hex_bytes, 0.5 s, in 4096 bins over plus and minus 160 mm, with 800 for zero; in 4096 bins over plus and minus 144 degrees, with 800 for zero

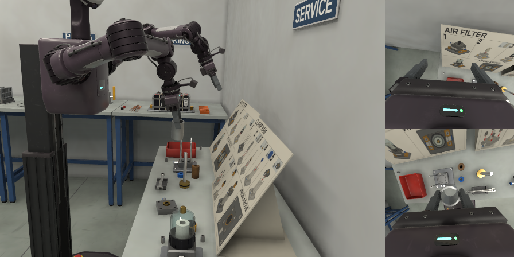R -45 252 1151, 22 96 15, -5 17 -98, 47. L 125 139 1470, 45 89 2, 4 0 -100, 110. Base. Camera 462, 1 23 97, 100 -4 0

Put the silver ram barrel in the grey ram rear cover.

93B4E094278F81A7BDAA67FC7EA8007FE8007FF000800800800
